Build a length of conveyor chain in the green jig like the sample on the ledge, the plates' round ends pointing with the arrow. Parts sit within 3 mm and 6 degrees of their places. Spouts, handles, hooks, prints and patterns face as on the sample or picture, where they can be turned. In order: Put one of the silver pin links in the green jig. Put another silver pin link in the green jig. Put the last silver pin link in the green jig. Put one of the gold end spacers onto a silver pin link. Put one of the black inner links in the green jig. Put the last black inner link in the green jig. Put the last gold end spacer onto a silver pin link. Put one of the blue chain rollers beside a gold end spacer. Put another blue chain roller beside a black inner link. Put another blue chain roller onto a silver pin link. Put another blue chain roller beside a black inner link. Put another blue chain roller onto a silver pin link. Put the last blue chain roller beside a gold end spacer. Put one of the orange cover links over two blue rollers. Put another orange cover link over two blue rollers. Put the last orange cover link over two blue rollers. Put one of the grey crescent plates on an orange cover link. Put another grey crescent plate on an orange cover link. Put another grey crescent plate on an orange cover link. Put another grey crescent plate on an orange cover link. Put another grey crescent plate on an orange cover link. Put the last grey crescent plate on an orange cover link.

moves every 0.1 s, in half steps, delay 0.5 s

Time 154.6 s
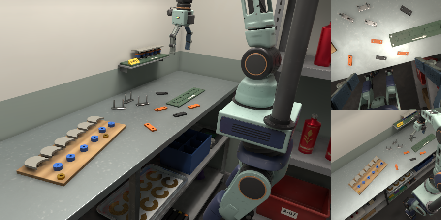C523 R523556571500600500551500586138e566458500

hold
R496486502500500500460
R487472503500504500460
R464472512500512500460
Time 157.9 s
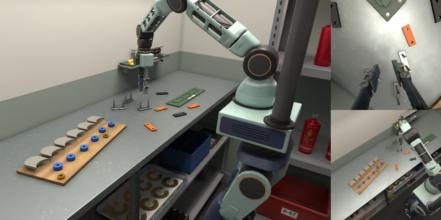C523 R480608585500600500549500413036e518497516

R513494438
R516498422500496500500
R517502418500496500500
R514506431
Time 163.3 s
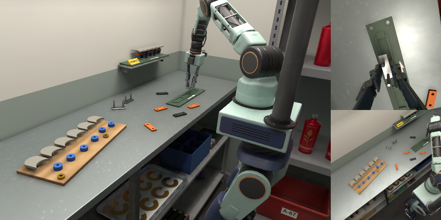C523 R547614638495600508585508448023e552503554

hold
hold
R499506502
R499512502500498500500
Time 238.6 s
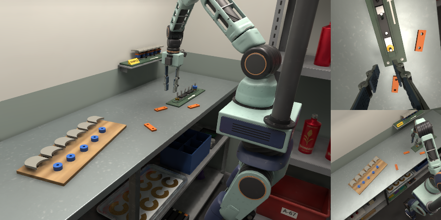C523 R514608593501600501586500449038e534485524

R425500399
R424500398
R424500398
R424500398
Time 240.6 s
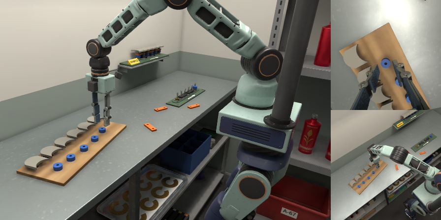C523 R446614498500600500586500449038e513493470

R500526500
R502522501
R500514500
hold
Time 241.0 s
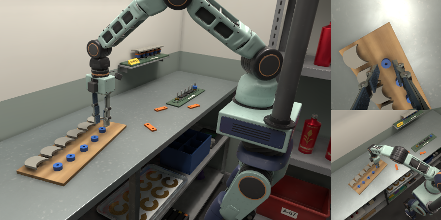C523 R446615498500600500586500449038e512493471

R500502500
R502500501500500500478
hold
R500500500
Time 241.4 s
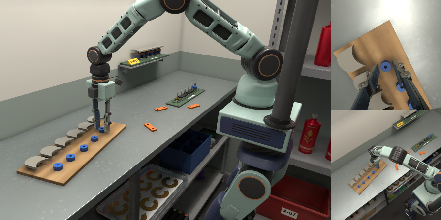C523 R446621499500600500586500449038e510496471

hold
hold
hold
hold
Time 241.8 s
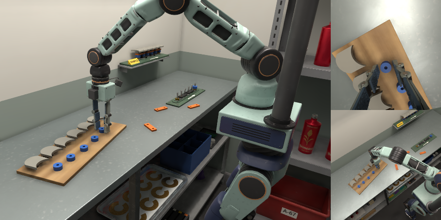C523 R446621499500600500586500449038e510496471

hold
R500484500
R502464501
R510436513
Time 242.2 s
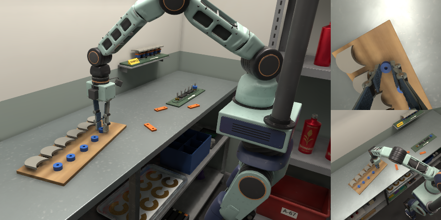C523 R446621499500600500586500449025e510496471

R519422527
R539434550
R558458574e532460527
R569480592
R574494598
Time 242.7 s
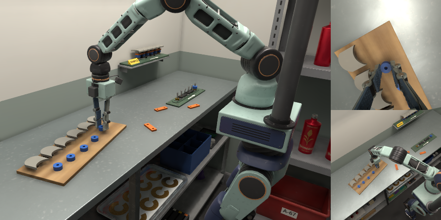C523 R446618499500600500586500449025e512494471

R576500605
R576500602
R578500604
R578500604
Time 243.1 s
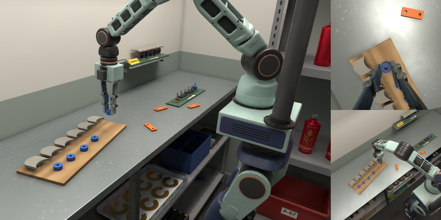C523 R454604509499600500586501449025e519484475

R578502604
R576500602
R578500604
R578500604
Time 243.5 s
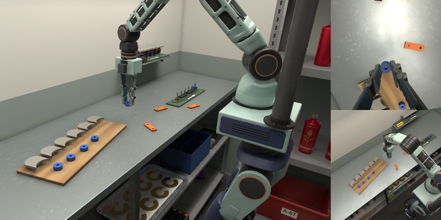C523 R470603532500600500586500449025e524479486

R578500604
R576500602
R576500602
R576500602
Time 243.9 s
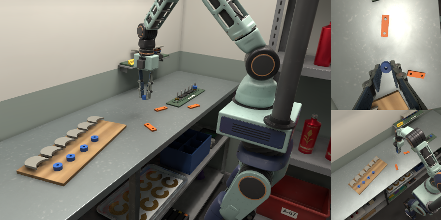C523 R489603557500600500586500449025e529478503

R578500604
R578500604
R578500604
R578498604501500498500
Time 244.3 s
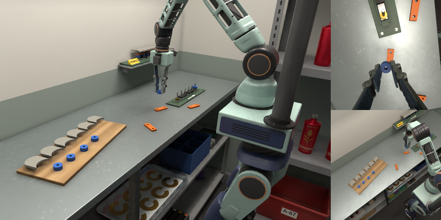C523 R504603578500600499586500449025e532480513

R578500604e527548567
R578500604
R570500597
R562502585
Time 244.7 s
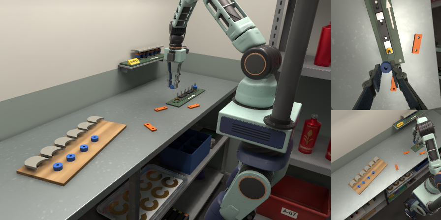C523 R520604600500600499586500449025e537485529

R547512565
R532522542
R516522524
R505518509
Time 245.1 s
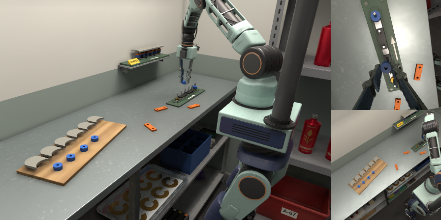C523 R537603623501600499586499450025e544496544

hold
hold
R500500500
hold
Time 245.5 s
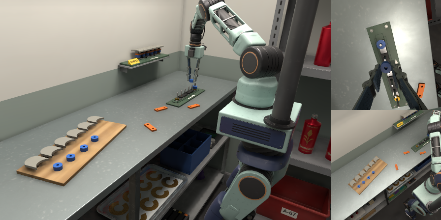C523 R548606638501600499586499450025e552506555

hold
hold
R500502500
R502504501
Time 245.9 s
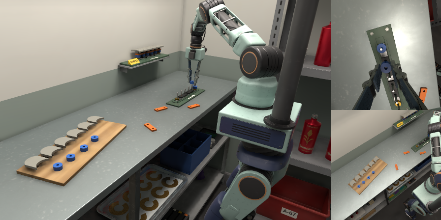C523 R548608639501600500586499450025e552508556

R500508503
R499510502
R500510500
R500508500
R500506500
hold
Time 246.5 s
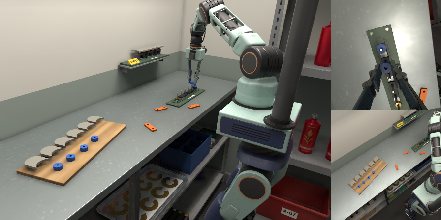C523 R549609639501600500586499450025e552508556

hold
hold
R500508500
R500518500
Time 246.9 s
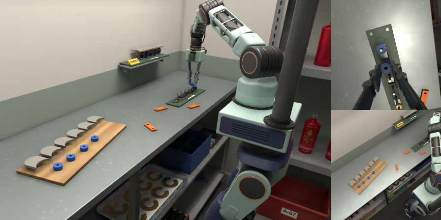C523 R548611639501600499586499450025e552510557

R500528500
R500530500
R500526500
R500516500
R500506500
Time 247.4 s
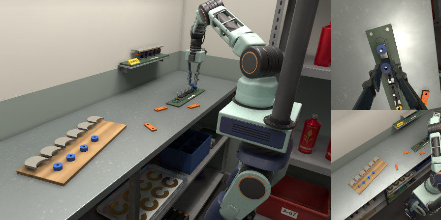C523 R548613639501600499586499450025e552510557

R500502500500500500510
hold
hold
hold
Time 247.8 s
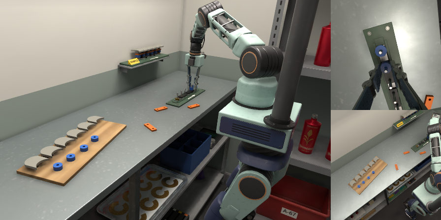C523 R548618639501600499586499450025e552513558

hold
hold
R500484500
R498466496500500500503
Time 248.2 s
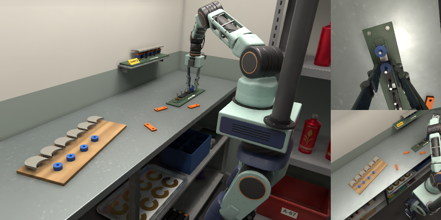C523 R548619639501600499586499450035e552514558

R490452487
R480450471
R462464442
R444486417500500500500
R431498401
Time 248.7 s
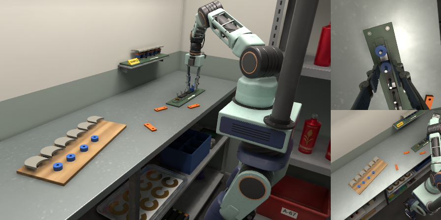C523 R548617639501600500586499450035e552513558

R428500393
R426500389e453452425
R425500390
R426500392
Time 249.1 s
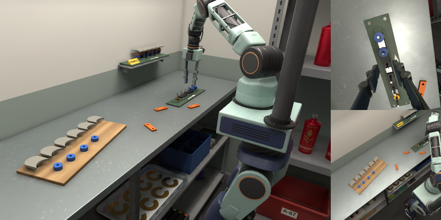C523 R542608630500600500586500450038e549502551

R426502392
R426500392
R426500392
R428500393
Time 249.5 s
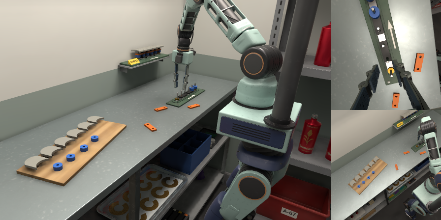C523 R525608604500600501586500449038e537487531

R426500392
R426500392
R426500392
R426500392
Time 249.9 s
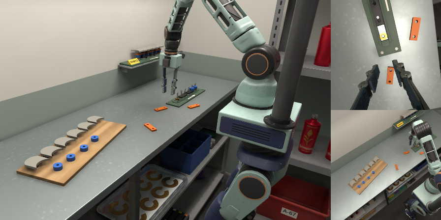C523 R511608583500600501586500449038e533482519

R426500392
R426500392499500502500
R425500393
R425500393
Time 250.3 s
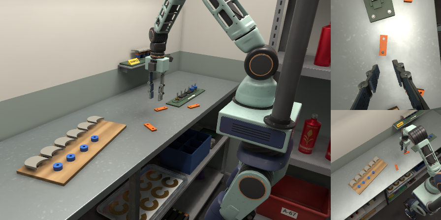C523 R495608559501600501586500449038e529478504

R428500393
R426500392
R426500392e480524439
R426500395e479528441
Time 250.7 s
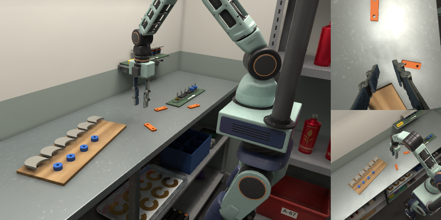C523 R479608535500600501586500449038e526478490

R425500393
R430502400
R441506412
R456518434
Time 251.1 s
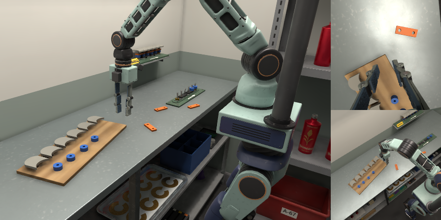C523 R463608511500600501586500449038e522480477

R471530460
R486530483
R497520495
R500510500
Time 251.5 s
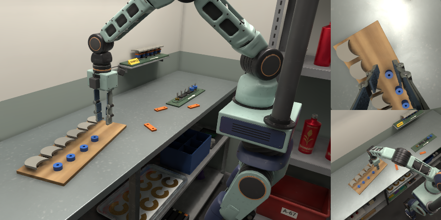C523 R447608486501600501586500449038e517489463

R500504500
hold
hold
R500508500
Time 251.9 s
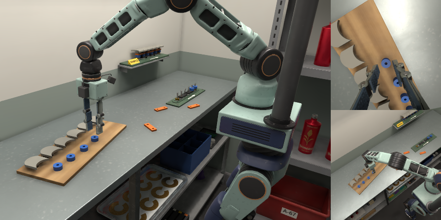C523 R443614480501600500586500449038e514494460

R499520502
R499526502
R500526500
R500520500
R500514500
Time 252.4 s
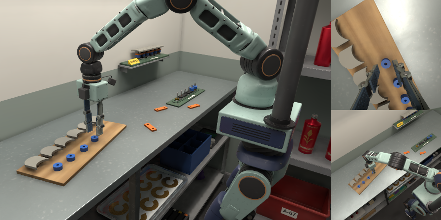C523 R443615480500600500586500449038e514494460

hold
hold
R500500500500500500478
hold
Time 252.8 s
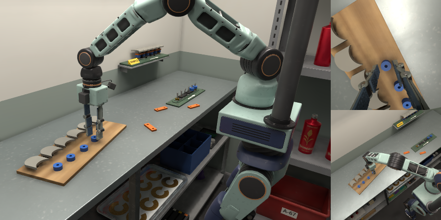C523 R443619480500600500586500449038e512497460

hold
hold
hold
hold
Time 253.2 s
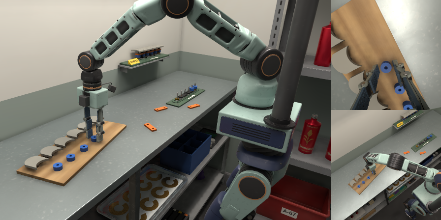C523 R443621480500600500586500449038e511498461

hold
hold
R500484500
R502466501
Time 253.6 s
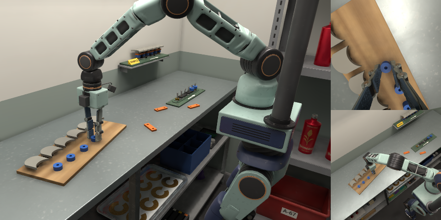C523 R443621480500600500586500449027e511498461

R508440509
R516424524
R533432548
R549454572
R561478590
